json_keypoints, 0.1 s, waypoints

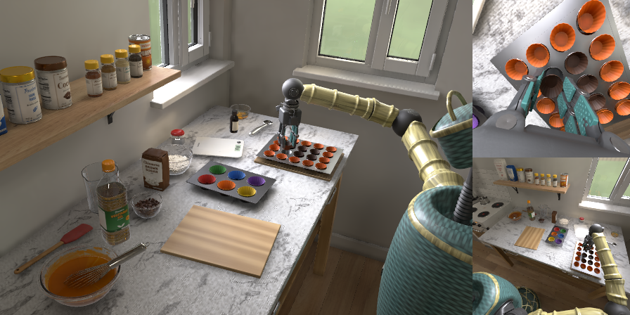R 775 -412 88, 0 1 -100, -63 -77 -1, 38. Base. Camera 19 1096 913, 49 -73 -48, -82 -57 4
{"arm": {"points": [775.3, -413.2, 208.3, 793.2, -389.8, 88.5, 756.8, -434.3, 88.2]}, "base": [0.0, 0.0, 0.000]}

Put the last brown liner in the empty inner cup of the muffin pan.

{"arm": {"points": [775.7, -416.0, 201.7, 794.0, -394.0, 81.8, 758.0, -437.5, 81.6]}, "base": [-0.6, 0.0, 0.000]}
